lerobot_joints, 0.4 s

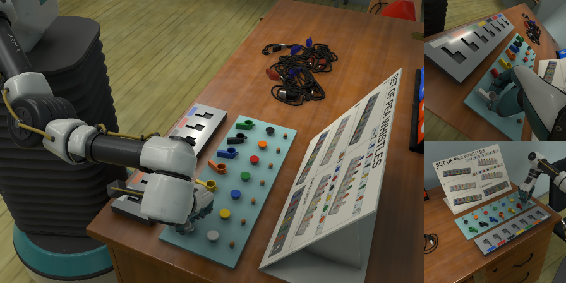R joints 43 41 57 69 -104 -91, 483 -472 32, 0 -1 -100, 21 98 -1, 18, tips 15 31 125, 24 64 126, 6 63 125, -10 40 65, -21 39 59. Torso joints 282. Camera 570 -971 701, -5 75 -66, 100 7 0
{"j1.pos": 42.9, "j2.pos": 41.3, "j3.pos": 57.5, "j4.pos": 69.4, "j5.pos": -104.4, "j6.pos": -90.5, "grip.pos": 19, "thumb_x.pos": 15.0, "thumb_y.pos": 30.6, "thumb_z.pos": 124.6, "index_x.pos": 23.9, "index_y.pos": 63.6, "index_z.pos": 125.7, "middle_x.pos": 6.1, "middle_y.pos": 63.2, "middle_z.pos": 125.4, "ring_x.pos": -9.9, "ring_y.pos": 40.0, "ring_z.pos": 65.5, "little_x.pos": -21.3, "little_y.pos": 39.1, "little_z.pos": 58.8, "t1.pos": 281.6}

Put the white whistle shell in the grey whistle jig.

{"j1.pos": 41.5, "j2.pos": 42.8, "j3.pos": 61.8, "j4.pos": 72.0, "j5.pos": -105.4, "j6.pos": -87.3, "grip.pos": 2, "thumb_x.pos": 15.3, "thumb_y.pos": 39.3, "thumb_z.pos": 122.1, "index_x.pos": 22.9, "index_y.pos": 58.6, "index_z.pos": 123.7, "middle_x.pos": 6.1, "middle_y.pos": 57.2, "middle_z.pos": 123.4, "ring_x.pos": -9.9, "ring_y.pos": 40.0, "ring_z.pos": 61.2, "little_x.pos": -20.3, "little_y.pos": 40.1, "little_z.pos": 54.6, "t1.pos": 281.5}
